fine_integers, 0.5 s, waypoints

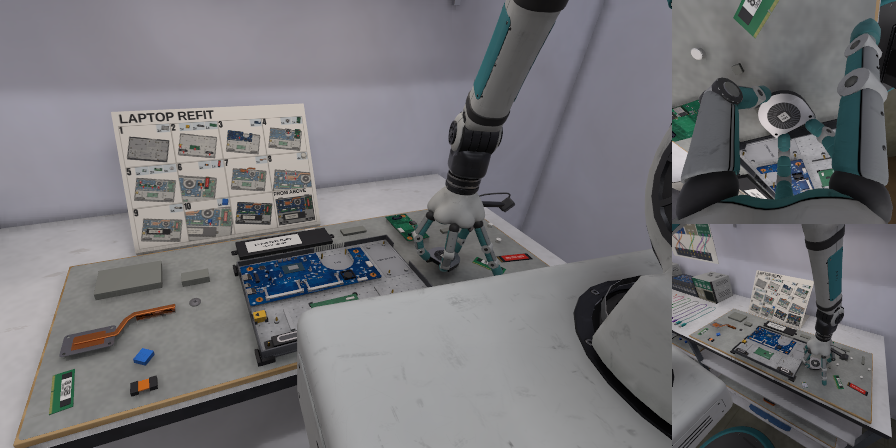R 527 -169 58, 0 0 -100, -38 93 0, 59, tips 0 -38 146, 99 -33 140, 22 30 146, -22 30 146, -95 -31 143. Base. Camera -2 248 501, 81 -27 -52, -29 -96 5
52681,-16933,5771,6055,-30819,-55,5921,0,-3800,14637,9938,-3289,14027,2208,3037,14637,-2175,3025,14603,-9474,-3072,14334,0,0,0

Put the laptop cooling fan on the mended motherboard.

54374,-11799,7555,-2560,-31308,-36,4425,0,-2805,14347,9965,-3309,14026,1977,2291,14439,-1960,2278,14362,-9922,-3216,13951,0,-16,0
